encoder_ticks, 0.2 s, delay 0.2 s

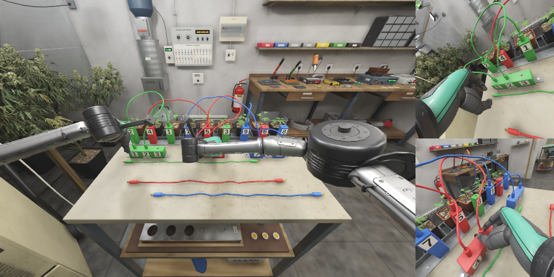R joints 96 9 -107 82 -145 90 -12, 635 -3 68, 68 21 -70, 33 -94 5, 0, tips 19 36 124, 16 58 125, 7 45 63, -10 43 56, -22 42 51. L joints 88 65 -80 118 38 -86 78, 548 297 132, 17 16 -97, -87 -44 -22, 12, tips 15 -27 124, 15 -66 125, 7 -44 74, -10 -40 66, -22 -39 60. Torso joints 243. Base. Head 0 28. Camera 146 0 452, 82 0 -58, 0 -100 0
3138,2153,832,2983,395,3074,1907,0,19,36,124,16,58,125,7,45,63,-10,43,56,-22,42,51,3052,2792,1134,3388,2480,1067,2938,12,15,-27,124,15,-66,125,7,-44,74,-10,-40,66,-22,-39,60,243,0,0,2048,2047,2369

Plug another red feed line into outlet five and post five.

3124,2143,825,2964,394,3059,1906,0,20,70,106,24,21,104,7,45,63,-11,42,56,-21,41,52,3052,2789,1134,3381,2480,1069,2935,12,14,-27,124,15,-66,125,7,-44,74,-10,-40,66,-21,-39,60,242,0,0,2048,2047,2369
